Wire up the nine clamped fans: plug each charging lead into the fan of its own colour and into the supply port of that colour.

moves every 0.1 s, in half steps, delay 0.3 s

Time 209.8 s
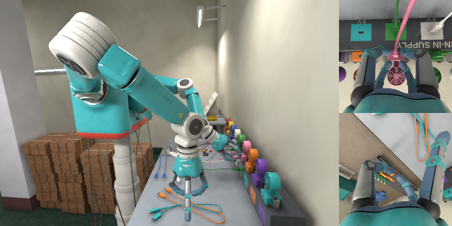C511 R507582358500600500599500486014t500487611i590500614m500513611r408500612e457482336 L569589432575564486468554578029t500522623i522500623m500479622r480500622e520514499

Lt500498500i498500500m500502500r502500500
Lt500491496i486500494m500514494r514500494
Lt500499502i500500502m500500502r500500502
Lt500498502i499500502m500501502r501500502
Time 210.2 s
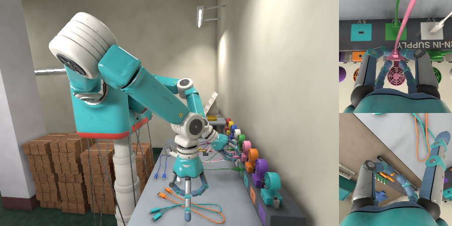C511 R507582358500600500599500486014t500487611i590500614m500513611r408500612e457482336 L569589432575564486468553578022t500518622i518500622m500482622r483500622e520514499

Lt500503502i503500502m500495503r495500503
Lt500487492i480500488m500518489r518500489
Lt500474480i464500470m500535470r535500470
Lt500465469i457500453m500542453r542500453
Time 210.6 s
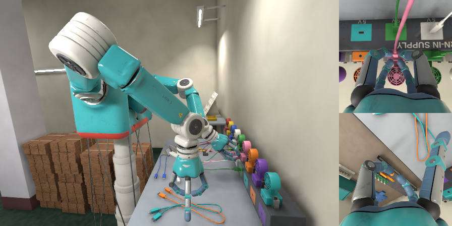C511 R507582358500600500599500486014t500487611i590500614m500513611r408500612e457482336 L569589432575564486468553578018t500516624i517500623m500485623r485500623e520514499

L500498500t500467471m500534462r535500461
L510498501t500469473i458500454m500533464r534500463
L522498499
L526496499i458500453
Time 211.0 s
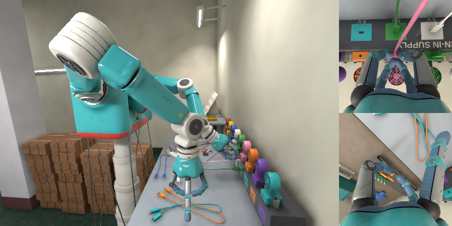C511 R507582358500600500599500486014t500487611i590500614m500513611r408500612e457482336 L569589432575564486468554578003t500512620i513500621m500496616r495500616e520514499

L526496501
Lt500468472
hold
hold
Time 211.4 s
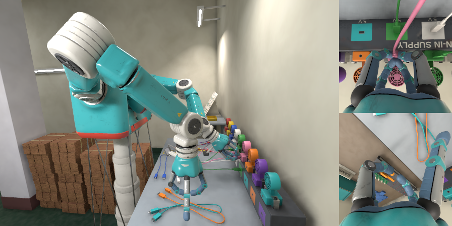C511 R507582358500600500599500486014t500487611i590500614m500513611r408500612e457482336 L569589431574565486468553579003t500512621i512500621m500497616r495500616e520515499

hold
L524498501
L526498501
L528498500
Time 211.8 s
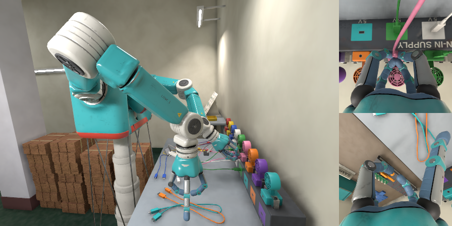C511 R507582358500600500599500486014t500487611i590500614m500513611r408500612e457482336 L569589431574565486468553579003t500512621i512500621m500497616r495500616e520514499

hold
hold
L529496502
hold
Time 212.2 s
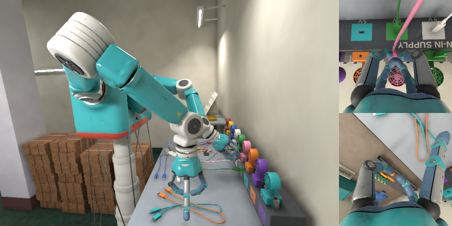C511 R507582358500600500599500486014t500487611i590500614m500513611r408500612e457482336 L569589431574566486468553579003t500512621i512500621m500497616r495500616e520515499

L516498502t500481488i473500480m500520484r521500484
L498496502500500498500t500501500i499500500m500501500r501500500
L490498503500500500500t500502500i501500500m500499500r499500500
Lt500502500i502500500m500499499r499500499
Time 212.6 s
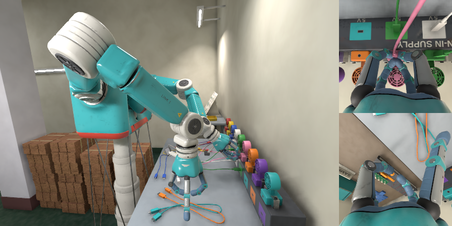C511 R507582358500600500599500486014t500487611i590500614m500513611r408500612e457482336 L570588431574565486468553579003t500512621i512500621m500497616r495500617e520515499

L482490502t500499499i499500499m500501498r502500498
L468474502t500500499i500500499m500500499r501500499
L452462506500508500500t500508501i508500500m500489503r491500502
L439456510500522502500t500509502i510500501m500486505r487500504e522440529
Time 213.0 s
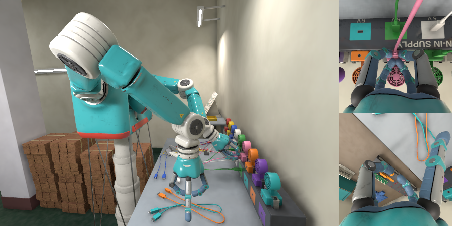C511 R508582358500600500599500486014t500487611i590500614m500513611r408500612e457482336 L569588432575565486468553579009t500516621i515500622m500494617r492500618e520514500

L427466511500536502500m500486505r487500504
L418484507500544502500t500504501m500490503r490500503
L411506501502552504500m500493502r494500502
L409520498502558504500r496500501e509492521
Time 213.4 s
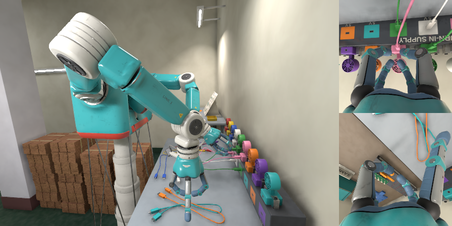C511 R507582358500600500599500486014t500487611i590500614m500513611r408500612e457482336 L558581433572566478477553582025t500522622i522500622m500484620r484500620e524506503

L411530495502560504500t500497499i495500499m500504499r503500499
L412532493502560502500t500483493i477500489m500523489r523500489
L412534493502560502500t500496499i494500498m500506498r506500498
L412532493502560504500t500484492i478500487m500522487r523500487
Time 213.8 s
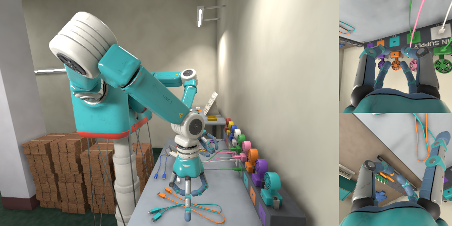C511 R508582358500600500599500487014t500487611i590500614m500513611r408500612e457481337 L536584432553568450514551585034t500524623i524500623m500477623r476500623e527500511

L416530491502556504500t500507504i510500506m500489506r489500506e500514498
L418530492502550502500r489500506e497514490
L422528492502542500500
L434522492502532500500
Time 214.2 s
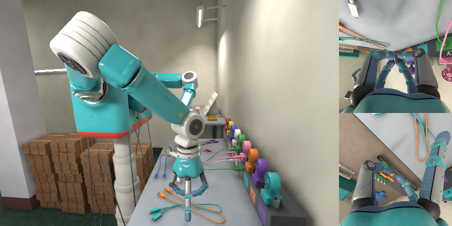C511 R507582358500600500599500486014t500487611i590500614m500513611r408500612e457481337 L519591431529569434545551574006t500512618i508500616m500493616r493500616e528504513

L453518496502520502500
L478506499m500499500
Li501500500
hold
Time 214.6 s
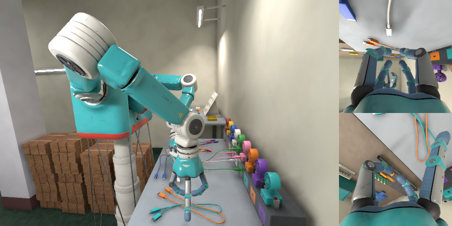C511 R507582358500600500599500486014t500487611i590500614m500513611r408500612e457482336 L504597429509571430564550559028t500521623i520500623m500479623r480500623e527508511

hold
L497526490500502500500
L493552481
L494556485500504498500
L497546492t500499500i499500500m500501500r501500500e487542492
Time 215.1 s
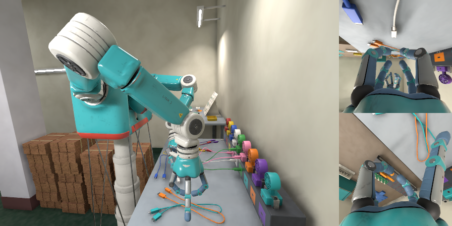C511 R507582358500600500599500486014t500487611i590500614m500513611r408500612e457482336 L502598429508571430565550558029t500521623i521500623m500479623r479500623e526509510

L498530498t500493497i490500496m500509496r509500496
L498514500t500498500i498500500m500502500r502500500
Lt500493497i489500495m500511495r511500495
Lt500491496i486500493m500514493r514500493
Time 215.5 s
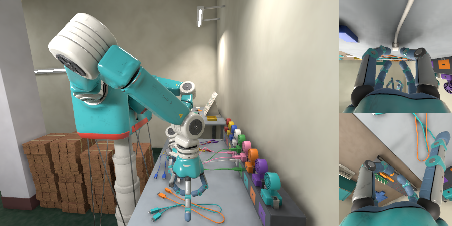C511 R507582358500600500599500487014t500487611i590500614m500513611r408500612e457482336 L501610426507571430566550556028t500521623i521500623m500479623r479500623e523520507

L498500500
Lt500486492i480500488m500517490r517500490
Lm500512493r512500493
L498492500t500485492i478500487m500514492r513500492
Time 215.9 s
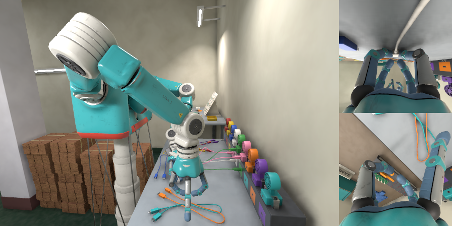C511 R507582358500600500599500486014t500487611i590500614m500513611r408500612e457482336 L502611426507571430566550556013t500515621i514500621m500489619r489500619e523521507

L498480500i478500486
L500464500m500513491
L500452500
L498458500
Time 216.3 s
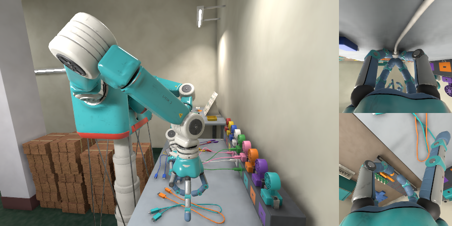C511 R507582358500600500599500486014t500487611i590500614m500513611r408500612e457482336 L501610426507571430566550556006t500514620i514500621m500494617r495500617e523520507

L498478500
hold
hold
L512474513500490500500
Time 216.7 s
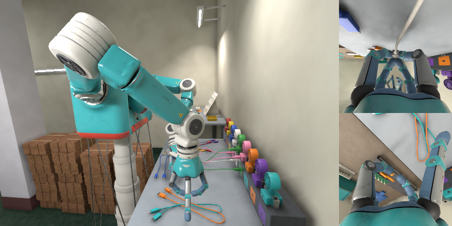C511 R507582358500600500599500486014t500487611i590500614m500513611r408500612e457482336 L501603426507571430566550556006t500513621i514500621m500494617r495500617e525514507

L526452529500478500500e515458522
L545454551500468500500e519462538
L563468568498460500500e524474559
L573476579498454500500
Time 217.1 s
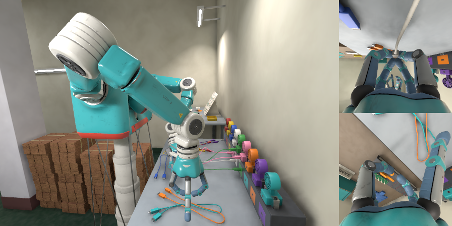C511 R507582358500600500599500486014t500487611i590500614m500513611r408500612e457482336 L503599428510571430563550560006t500513621i514500621m500494617r495500617e526509510

L575480581500450500500
L573480579500448500500
L573480579500446500500e509492551
L575482579500446500500e506488544
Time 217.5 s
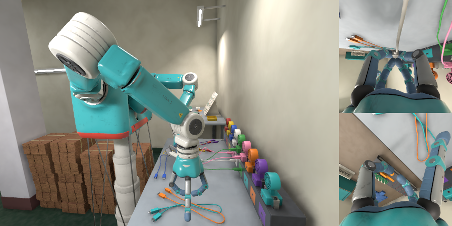C511 R507582358500600500599500486014t500487611i590500614m500513611r408500612e457482336 L518592443531570436542550576006t500513621i514500621m500494617r495500617e531505523

L577482579500448500500e504488544
L575480577500448500500e504486546
L577480577500448500500e501486542
L583486568500450498500e500490532
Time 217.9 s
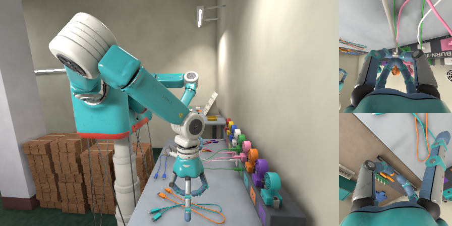C511 R507582358500600500599500486014t500487611i590500614m500513611r408500612e457482336 L535589460553571453509550586006t500513621i514500621m500494617r495500617e532502534

L592492555500454498500
L592504528500460500500
L587510503500468500500
L569508491500482500500e500510472
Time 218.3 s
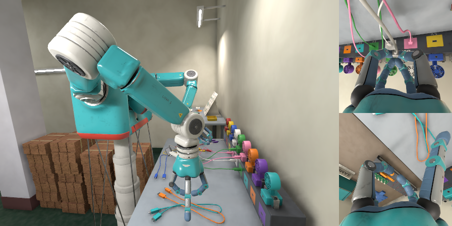C511 R507582358500600500599500486014t500487611i590500614m500513611r408500612e457482336 L551586475566570473480551584006t500513621i514500621m500494617r495500617e533500541

L550504494i477499485e500502482
L526498497e499504496
Le500504500
L498498500
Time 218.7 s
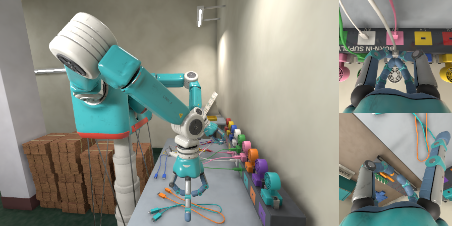C511 R507582358500600500599500486014t500487611i590500614m500513611r408500612e457482336 L571588478570570490461551577006t500513621i514500621m500494617r495500617e533503538

hold
hold
hold
L506498497
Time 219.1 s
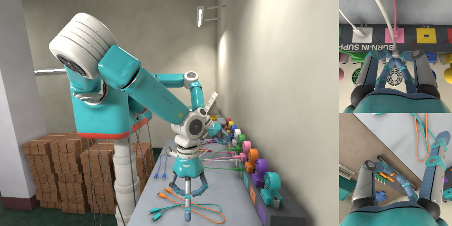C511 R507582358500600500599500486014t500487611i590500614m500513611r408500612e457482336 L573588477570570490461550577006t500513621i514500621m500494617r495500617e533503538

L516498496
L518498496
L516498496
L516498498i477499485
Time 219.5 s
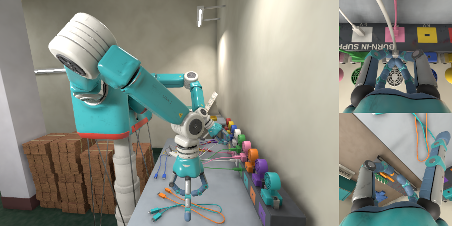C511 R507582358500600500599500486014t500487611i590500614m500513611r408500612e457482336 L574588477570570490461551577006t500513621i514500621m500494617r495500617e533503538

L520496497502500498500t500485491i475499483m500516489r515500490
L518496500t500481488i470499477m500520484r519500485
L514496500500500498500t500478484i466499472m500524479r523500480
Lt500475481i463499466m500527474r526500475
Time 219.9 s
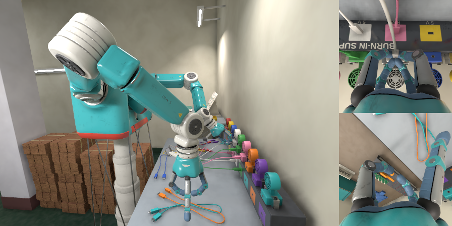C511 R507582358500600500599500486014t500487611i590500614m500513611r408500612e457482336 L577589476570571490461550577006t500514621i514500621m500494617r495500617e533504537

Lt500472478i461499460m500529469r529500470
Lt500470475i459499454m500532464r531500465
L506496503i459499454
L499496504i459499454
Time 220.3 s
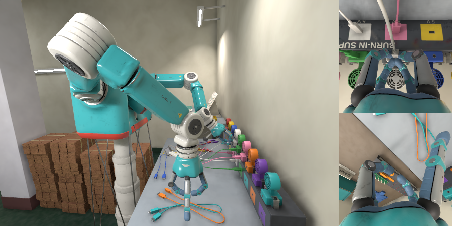C511 R507582358500600500599500486014t500487611i590500614m500513611r408500612e457482336 L578589476570571489461550577004t500513620i514500621m500495617r495500616e533504537

L489498506i459499454r531500466
L481498507
L476498505t500475480i462499462m500527472r527500473
L480496503t500480486i466498471m500522480r522500481
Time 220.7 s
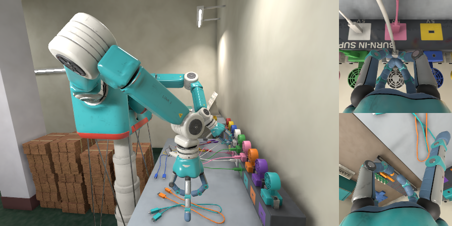C511 R508582358500600500599500486014t500487611i590500614m500513611r408500612e457482336 L577588476571570490461550577003t500512620i514500621m500496617r496500616e533504537

Li466498471
Li466498470
Li466498470
Li466498470
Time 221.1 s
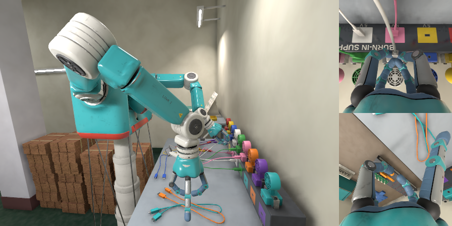C511 R507582358500600500599500486014t500487611i590500614m500513611r408500612e457482336 L573589477571570490461550577004t500512620i514500621m500495617r495500616e533504538

Li466498470
L498498496499502496500i466498470e499496494
L499500494499506492500i466498470
L501500496t501480486i466498470
L504500499i466498470
L506496499i466498470
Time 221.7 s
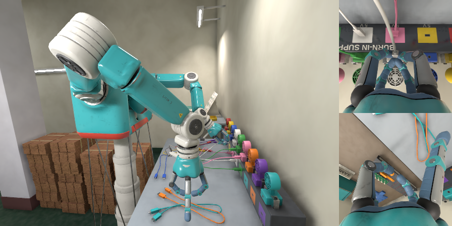C511 R508582358500600500599500487014t500487611i590500614m500513611r408500612e457481337 L574588476572569489463551578004t500512620i514500621m500495617r495500616e533504537

L504496499i466498470
L504496499i466498470
L506496499i466498470
L506496499t501480487i466498470
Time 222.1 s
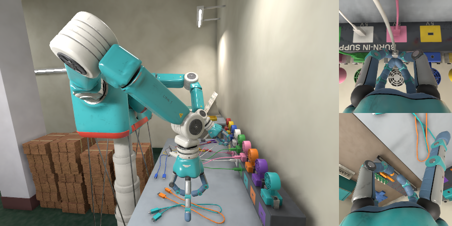C511 R507582358500600500599500486014t500487611i590500614m500513611r408500612e457482337 L575589476573568487465552578004t500512620i514500621m500495617r495500616e533504537

L506498499t501480487i466498470
L508498499t501480487i466497470
L512496498t501477483i463498464m500526475r526500476
L516496498t501474479i460498458m500529470r529500471
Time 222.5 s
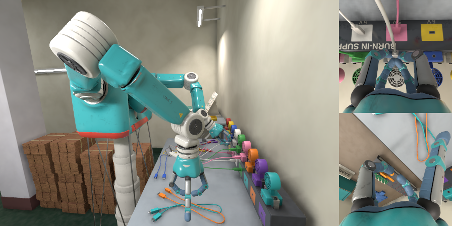C511 R507582358500600500599500486014t500487611i590500614m500513611r408500612e457482336 L576589476572568487465552578004t500512620i514500621m500495617r495500616e533505537

L522496497t501471475i459498452m500531464r531500465
Lt501471476i459498453r531500466
Lt500470473i459500455m500531465
hold
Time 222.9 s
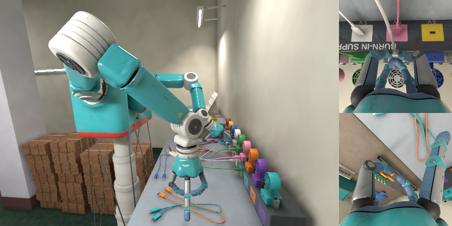C511 R507582358500600500599500486014t500487611i590500614m500513611r408500612e457482337 L576589475572568487465552578004t500513620i514500621m500495617r495500616e532505537

hold
hold
hold
hold
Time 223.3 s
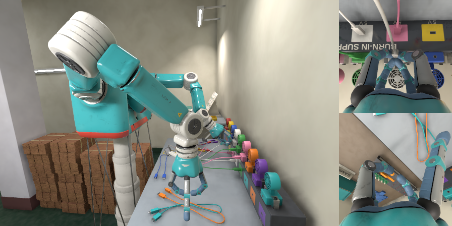C511 R507582358500600500599500486014t500487611i590500614m500513611r408500612e457482337 L576589475572569487464551578004t500513620i513500621m500496616r496500616e532505537

hold
L510496501
L498496502
L492498501
L486498502
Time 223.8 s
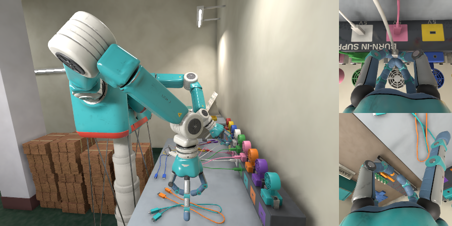C511 R507582358500600500599500486014t500487611i590500614m500513611r408500612e457482336 L576589475572569488464551578004t500513620i513500621m500496617r496500616e533505537

L482496502t500474479i462500462m500527472r527500473
L482496504t500479485i466500472m500522480r522500481
L488498504t500484490i473500480m500516488r516500489
Lt500487493i477500485m500512492r511500493
